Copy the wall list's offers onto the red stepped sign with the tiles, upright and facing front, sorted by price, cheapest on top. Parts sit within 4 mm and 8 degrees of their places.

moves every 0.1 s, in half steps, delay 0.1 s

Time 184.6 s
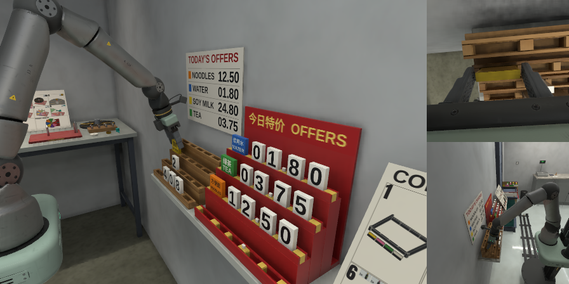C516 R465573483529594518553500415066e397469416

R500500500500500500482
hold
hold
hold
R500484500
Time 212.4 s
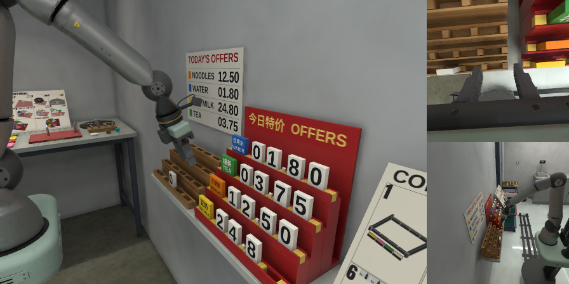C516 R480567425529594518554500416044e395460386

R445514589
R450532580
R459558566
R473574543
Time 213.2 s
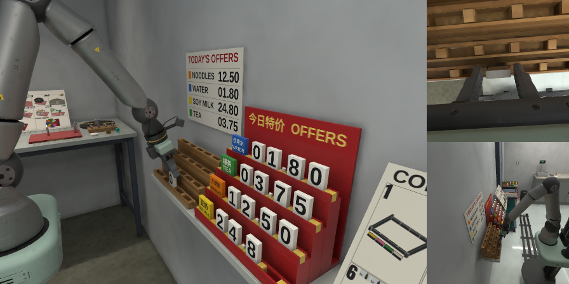C516 R466588448529594518554500416044e400464402

R500512500
hold
hold
R500500500500500500482
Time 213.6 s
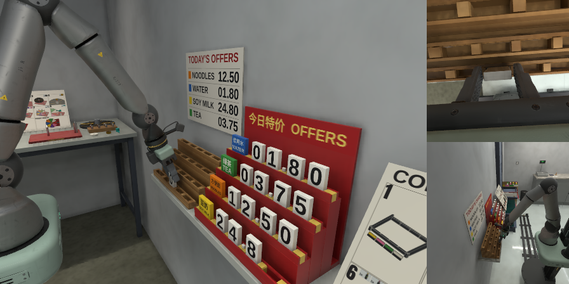C516 R466591448529594518554500416044e403465404

hold
hold
hold
R500494500
R500472500
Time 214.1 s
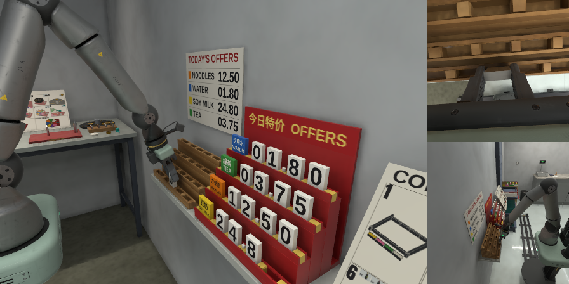C516 R466590448529594518554500416035e402465404

R503446495
R516430475
R530428452
R544444431
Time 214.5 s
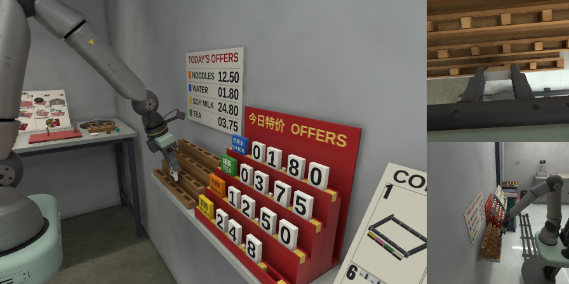C516 R470576442529594519554500416035e396461394

R552466417
R557484410
R557490408
R559492408
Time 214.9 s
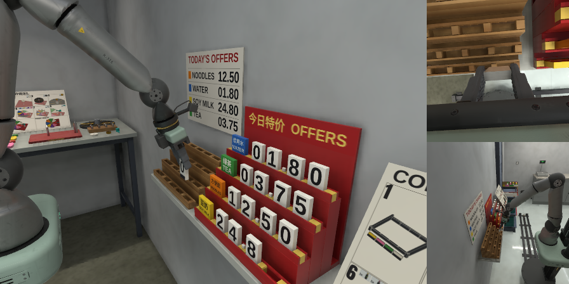C516 R482571423529594519554500416035e398460387

R559492408
R556494406e526506499
R557494408
R557492410
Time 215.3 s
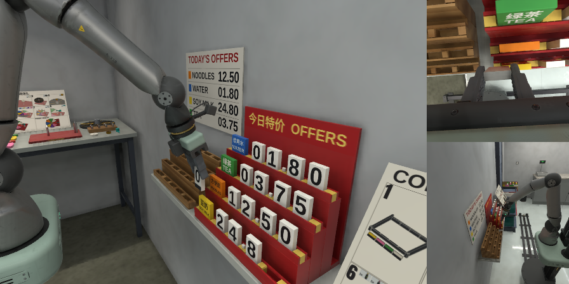C516 R493570405528594519554500416035e402461386

R556492406
R556492406
R557492408
R557494408
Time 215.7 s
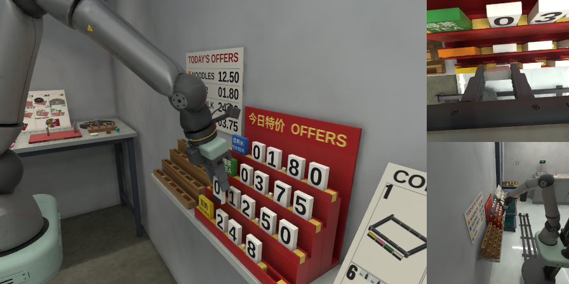C516 R506568385528594519554500416035e412464385

R557494408
R559494408
R557498408
R555514411
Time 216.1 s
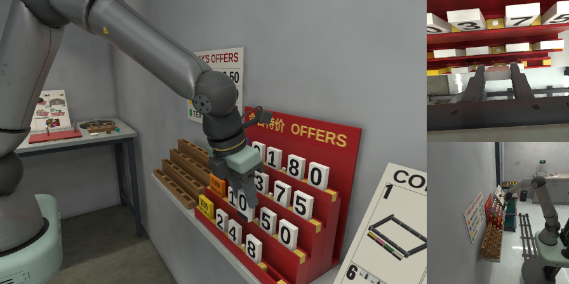C516 R520567362528594519554500416035e428471379

R550530420
R535550445
R517564470
R506556489e528522497
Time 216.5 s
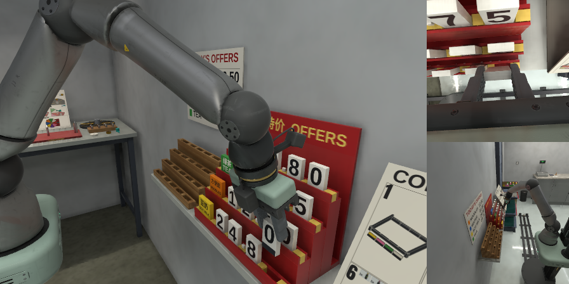C516 R528575349528594519554501416035e438477374

R501540496
R500520500
R500508500
hold
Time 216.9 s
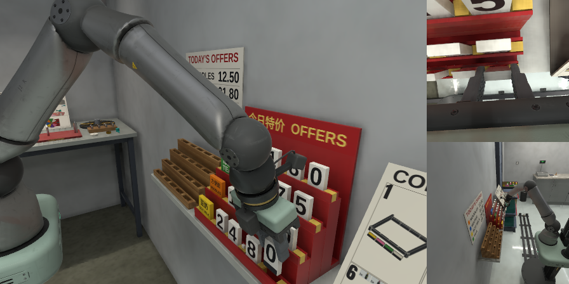C516 R529583349529594518554500416035e442481373

hold
R500506500
R500516500
R500524500
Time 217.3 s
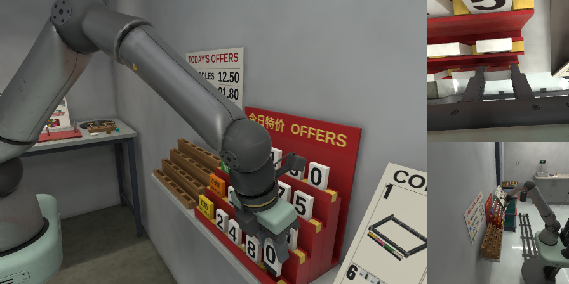C516 R529584349529594518554500416035e443482373

R500526500
R500522500
R500516502
R500508502
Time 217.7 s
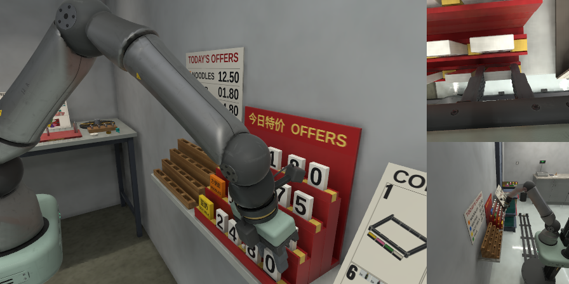C516 R529589349529594518554500416035e445483372

R500502500
hold
hold
R500500500500500500510
R500500500500500500508
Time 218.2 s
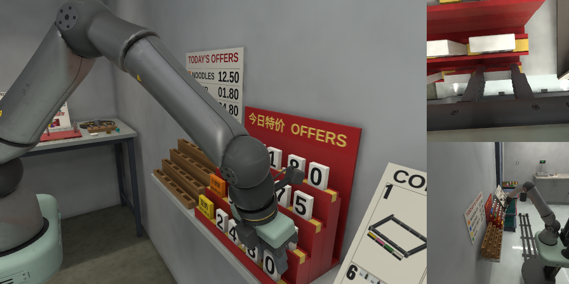C516 R529589349529594519554500416036e445483372

hold
hold
R500486500
R500460500
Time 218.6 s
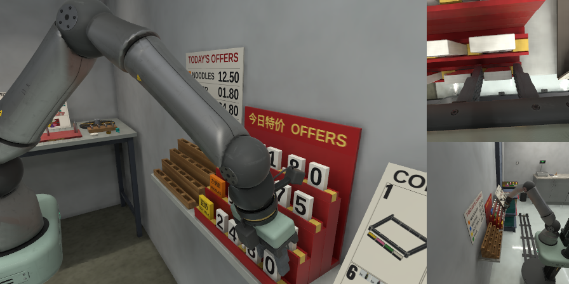C516 R529588349529594519554500416043e445483372

R496430499
R491410496
R477404484
R456412471
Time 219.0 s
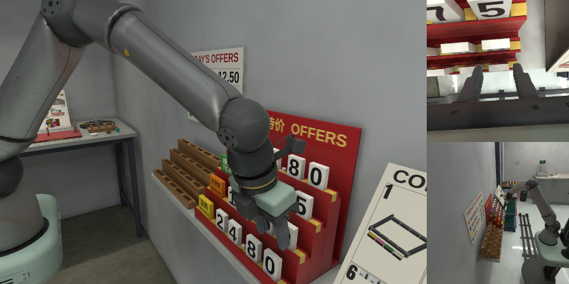C516 R527573348529594518554500416043e439478373

R440428462500500500540
R436442461500500500540
R441458464500500502540
R454472472500500502527
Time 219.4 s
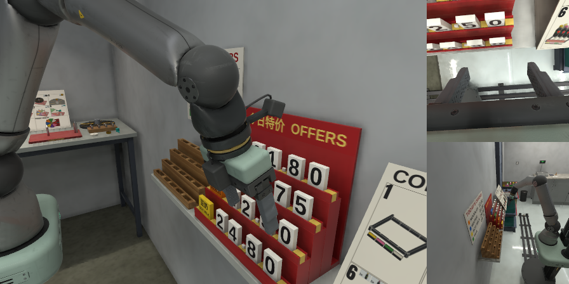C516 R514557340529594518554500416097e426470371

R472484483
R488494492500500500500
hold
R500500500
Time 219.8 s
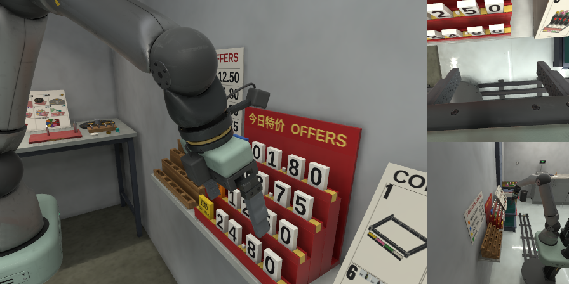C516 R509554336529594518554500416110e420467370

hold
hold
hold
hold
